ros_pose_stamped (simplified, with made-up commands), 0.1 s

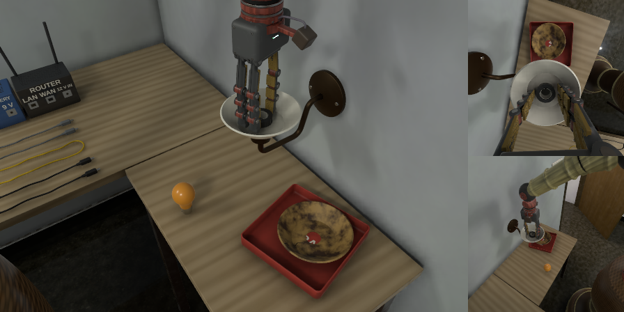R 620 238 250, -1 0 -100, -83 -56 1, 53. Camera 438 -292 662, 17 71 -68, 96 -27 -5
pose: {position: {x: 0.6198, y: 0.2376, z: 0.2504}, orientation: {x: 0.884, y: -0.467, z: -0.006, w: 0.003}}
gripper: {position: 0.0533}

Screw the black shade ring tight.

pose: {position: {x: 0.6199, y: 0.2377, z: 0.2507}, orientation: {x: 0.885, y: -0.467, z: -0.005, w: 0.002}}
gripper: {position: 0.0353}
